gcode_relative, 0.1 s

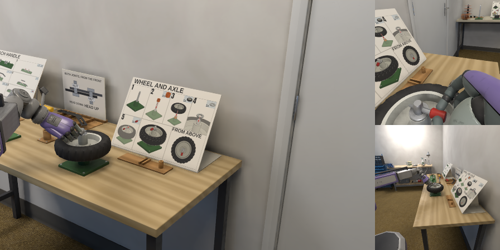R 649 -335 927, 46 -45 -76, -70 -71 0, 0, tips 16 37 105, 19 58 104, 7 32 70, -8 29 64, -17 31 56. Base. Camera -730 -296 1473, 89 -29 -34, -29 -95 4

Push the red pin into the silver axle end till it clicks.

G91 G1 X-0.1 Y-0.5 Z-0.8
